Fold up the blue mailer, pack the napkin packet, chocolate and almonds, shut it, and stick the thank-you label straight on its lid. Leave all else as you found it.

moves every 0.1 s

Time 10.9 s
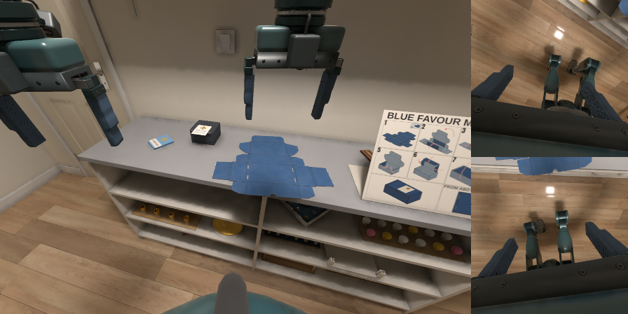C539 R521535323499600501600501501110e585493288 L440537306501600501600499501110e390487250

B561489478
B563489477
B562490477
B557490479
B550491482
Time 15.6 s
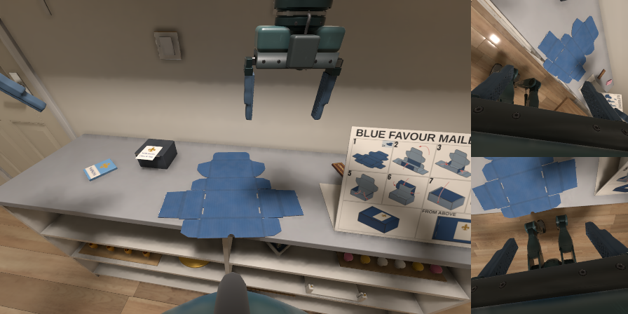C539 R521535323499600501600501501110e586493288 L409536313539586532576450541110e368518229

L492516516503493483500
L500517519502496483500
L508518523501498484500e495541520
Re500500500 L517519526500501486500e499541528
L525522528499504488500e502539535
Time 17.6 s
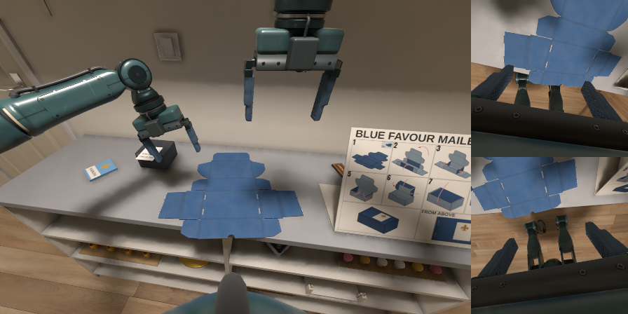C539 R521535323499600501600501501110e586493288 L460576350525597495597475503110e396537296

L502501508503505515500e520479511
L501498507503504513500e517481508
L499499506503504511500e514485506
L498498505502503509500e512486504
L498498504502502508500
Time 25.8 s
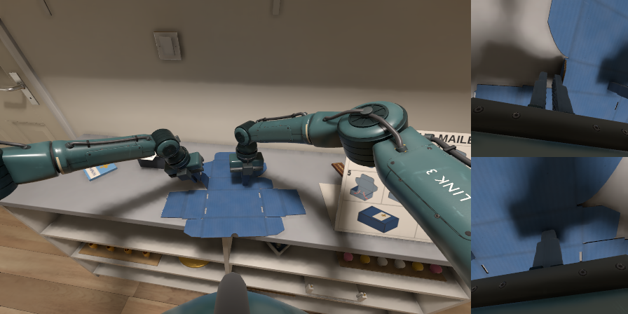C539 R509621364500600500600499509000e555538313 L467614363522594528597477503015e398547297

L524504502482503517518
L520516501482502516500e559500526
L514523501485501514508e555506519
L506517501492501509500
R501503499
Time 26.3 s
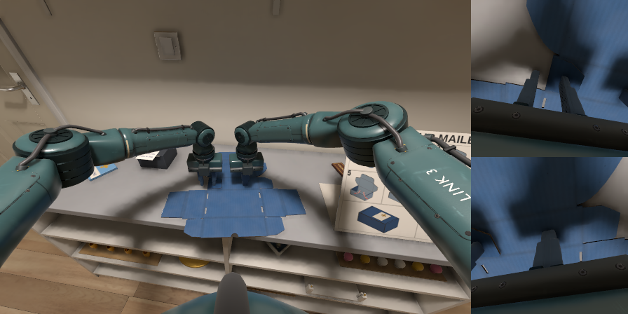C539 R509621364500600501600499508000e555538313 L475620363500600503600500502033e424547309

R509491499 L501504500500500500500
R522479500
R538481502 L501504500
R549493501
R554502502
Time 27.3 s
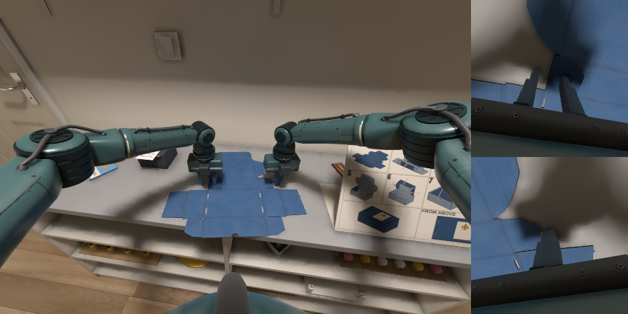C539 R539622364500600500600500509000e579536309 L475620363501600503600499502034e425547309

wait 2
R499502502
R497501502500499500500
R494501502
R493501501502500500500
R496500501510501501500
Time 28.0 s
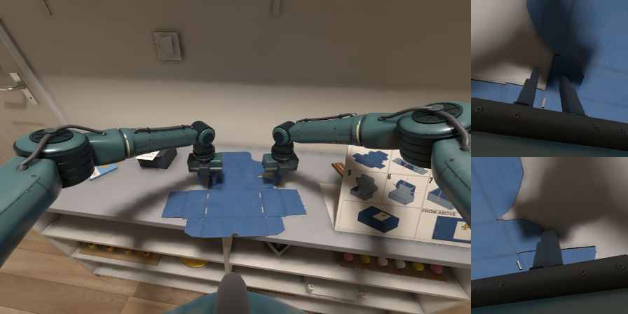C539 R538622364501600501600499509000e578536309 L475620363500600503600500503034e424547309

R496500501520500502500e525493491
R496498501525499503500e533497487
R496496501524501505500e529500488
R495496500515509512500e524501489
R494496498506515519500e524505488
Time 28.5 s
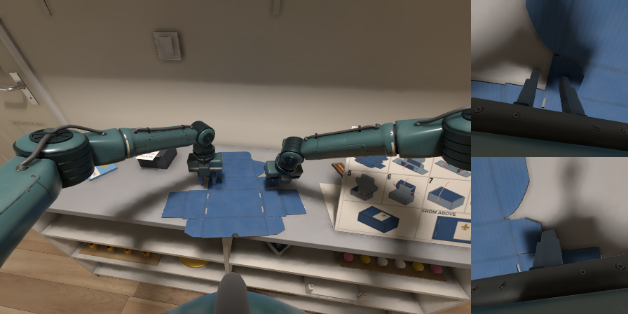C539 R537621364495593537600504503000e591534304 L475620363500600503600500502034e424547309

R493496498501511523500e526509486
R492494499500503523500e526511485
R487490500500496516500e516505490
R482486501499491506510
R476486501495491497509
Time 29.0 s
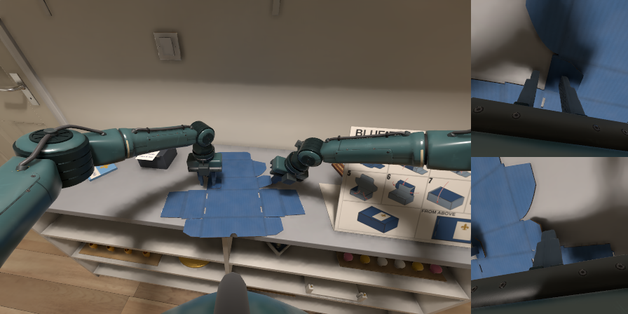C539 R534617364471588537595531499001e600537299 L474620363500600504600500503033e424547309

R473491500489494491517
R473498501485496486500
R475505500483496483516
R479516499483497483500
R485522499486499485507
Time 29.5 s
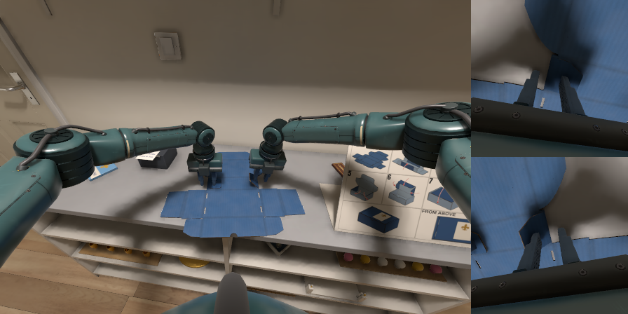C539 R522617364492599511600508502028e577537310 L475620363500600504600500503033e425547309

R493517500492500491500
R497502500 L502500499
R500474501e502482499 L502475500
R501451501499500500500e505471497 L502451500498500500500
R504462501493500499500 L501460501493499500497
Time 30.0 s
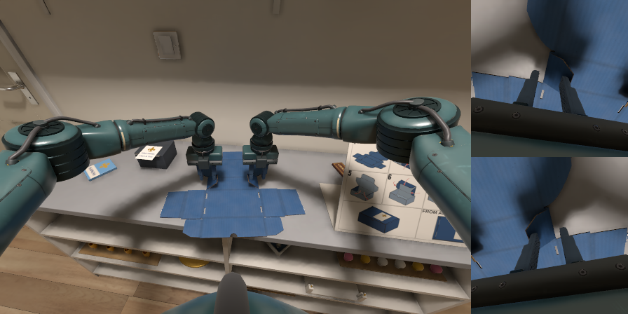C539 R520613364500600503600500502034e569534310 L475614363500600503600500502034e424542308

R505492500486500499495 L502491501486499500494
R505517501485500500500 L501516503485500500500
R503524501489500500493 L500523502489500500496
R502521499494500500500 L499520499494500500500
R500514499498500500476 L499514498498500500476
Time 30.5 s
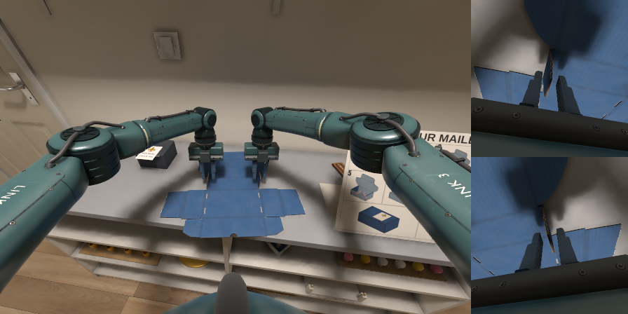C539 R522614364500598482600500502024e561542312 L476614363501598482600500503024e436548310

R500507499 L500507499
hold
hold
hold
hold
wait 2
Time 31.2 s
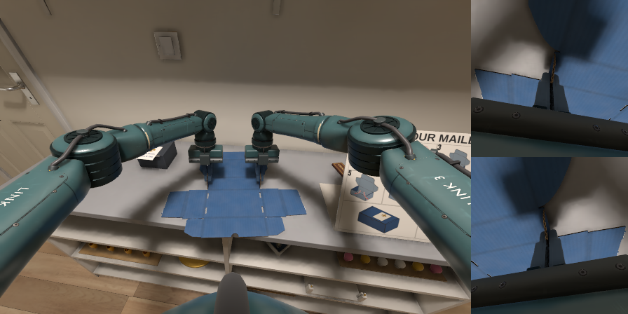C539 R522616364501598482600500502002e561543312 L475616363500598482600501503002e436548310

R497498499509500501500 L501499499509501499500
R496496497518501501500e534474495 L500497497518501500500
R495496494523501501500e534468493 L498497496523501499500
R493496493527502501500 L496497496527503499500e457482489
R490495491531503501500 L493497496531504499500e458481486
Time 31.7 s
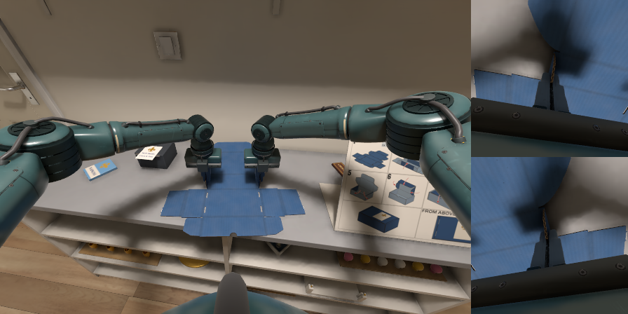C539 R521614362502599514600498500002e573531310 L474613362499599514600501502002e419542307

R488496488533503501500e506474494 L491499495533505499500e462488484
R486498486534503500500 L489500495534505499500e467494485
R485499487534503500500 L489501495534505498500e472504486
R485501487533502499500e484519507 L489503495533505498500
R485501488532501499500e487539509 L491504495532505497500
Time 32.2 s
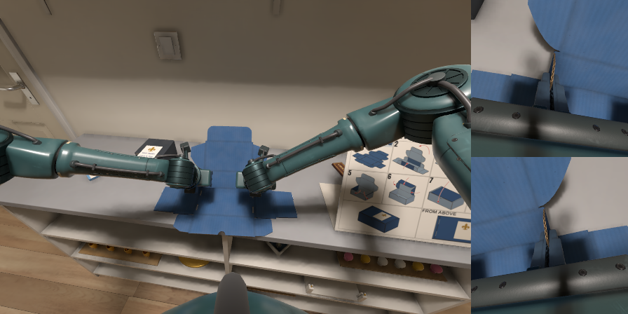C539 R516613356507573568600498492002e570527310 L468612359503573568600501495002e402541300

R487502490528501500500e490548507 L494504496528504497500
R490502492522500500500e493544504 L497504496521503498500
R493501495513499500500e497526501 L500503498512502499500e497512497
R494500498504498501514e498510500 L502502500504502499514
hold
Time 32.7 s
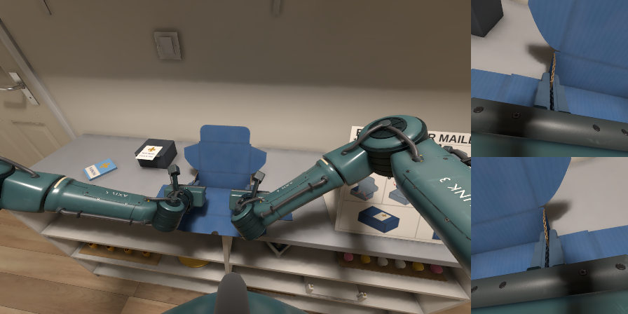C539 R513614353511547588599499488003e566544312 L465613357507547588600500492003e397551296

hold
hold
R500498498 L499499499
R499492485 L497492486
R497485472498500500500 L495485472497500501500
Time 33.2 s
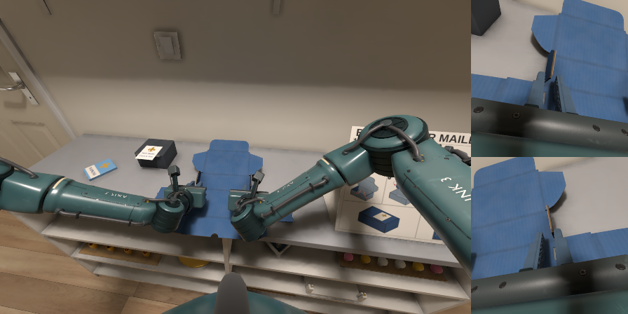C539 R512612350509547588600500490016e567543311 L466612355509547588600500490016e396550295

R493487468486500501500 L489487469485500503500
R490493471472499501500 L482494472472500504500
R487501473464498502500e513481497 L477501474465501505500e488478491
R484506473462497503484 L475507474462502505484
R482509474462498503500 L473511475461503504500
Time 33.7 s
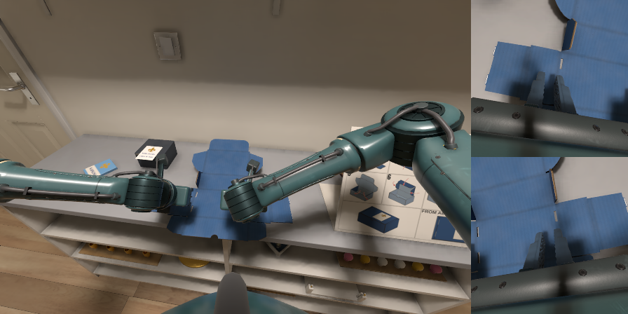C539 R506610335505582557600499493015e572537311 L456611340505583556599502488016e387539288

R483511474461498503500 L473511476462502504500
R483514476463497503500 L475514477463502505500
R485517479467498502500 L478517479467502504500e507498507
R491522486479499501500e491518501 L486521486478501502500e509505509
R497524493 L494523494e505508506
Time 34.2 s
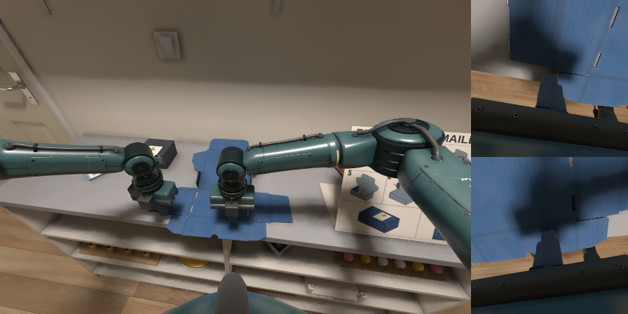C539 R498618323500600501600500497000e569544311 L445618329501600501599499484000e388535288

R499517498 L499517498498500501500
hold
R500504500
hold
L500503500
L503502495500499500500
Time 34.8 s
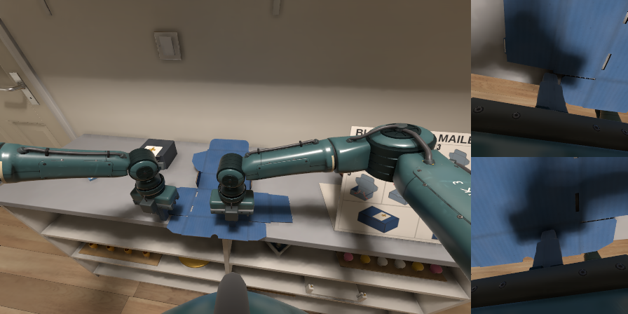C539 R498621323500600500600500497000e569546312 L445622329500600500599500484000e389537289

R500505500 L506501489500498500500
L508501489
L507501495501499500500
L505500499509500498500
L504499499519501496500
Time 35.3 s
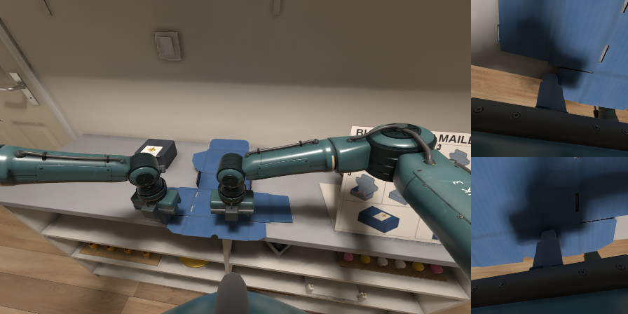C539 R498621323500600500600500497000e569546311 L447622325499600505599501486000e388537288

L504497499524501495500
L505495499524500494500
L506495499516492489500
L506496498506485482500e482507477
L507496499500488477500e481504473
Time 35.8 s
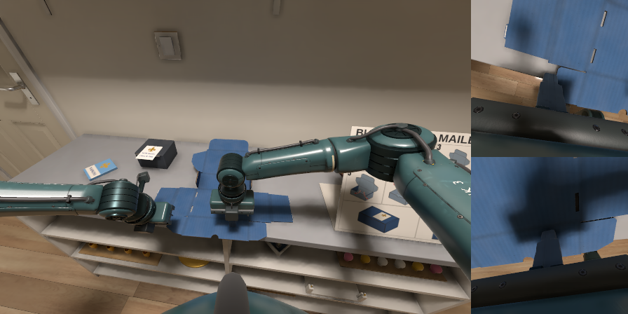C539 R498621323501600500600499497000e569546311 L447620325510592537599490497000e378540277

L508494499500496476500
R499505501500500501500 L512489500502503483500
L517486500503508493510
L524486501504507502509
L528489502505503507518
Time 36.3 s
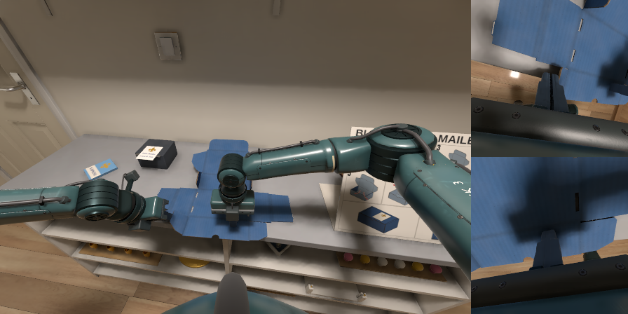C539 R498622323500600500600500497000e569546312 L453615325530587539595471494007e374541271

L527495505506500513500
L524502506506499516519e537496548
L521513508507499516500
L515521508507499514508
L508517505504500509500
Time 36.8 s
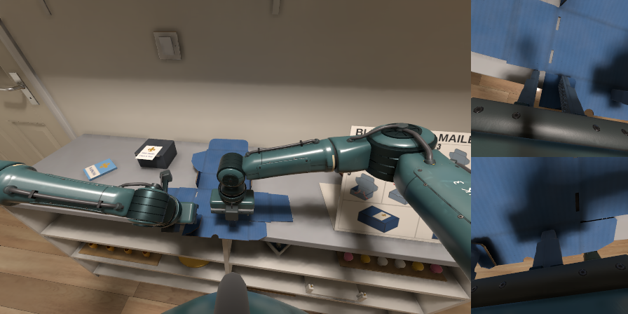C539 R498621323500600500600500497000e569546311 L464618327506587549600497493034e392542293

R500504500
R509492498
R522480496
R538480495
R550492493e547491486
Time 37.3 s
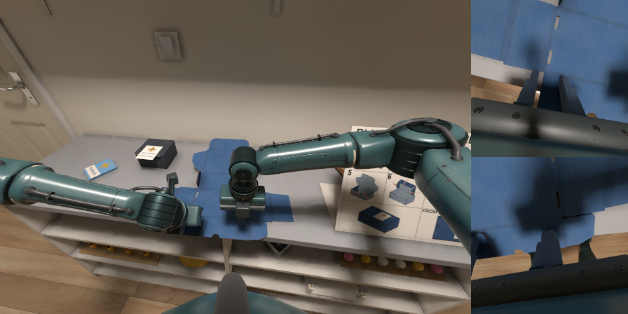C539 R507615321500600500600500497000e579543309 L465619328504586550600500492034e394542294

R556501492e549493480
R554505492
R538515494
R519524497
R506520499
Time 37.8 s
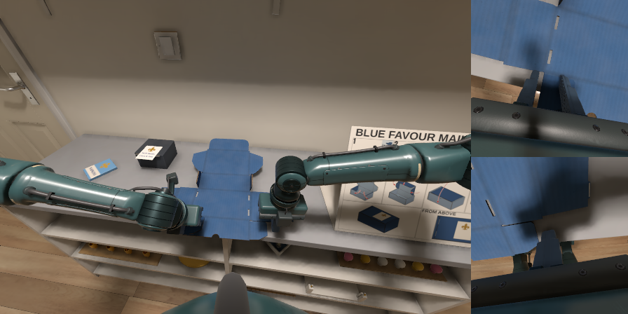C539 R529621318499600500600501497000e598544300 L465619328504586550600500493034e394542294

hold
hold
R495502502
R490501503
R488501503
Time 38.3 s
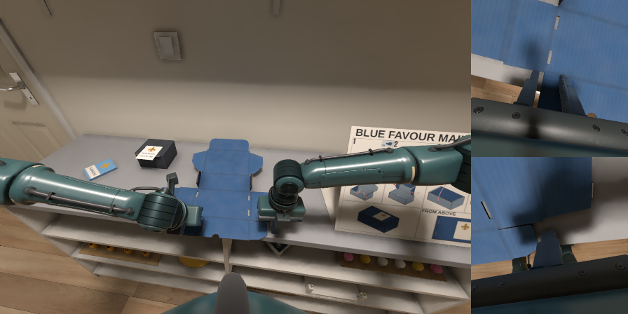C539 R528622318500600500600500497000e597544301 L465619328504586550600500493034e394542294

R491501502502499500500
R495500501511500500500
R497499500520500500500
R498498501525500500500
R498496500524501501500e498500501
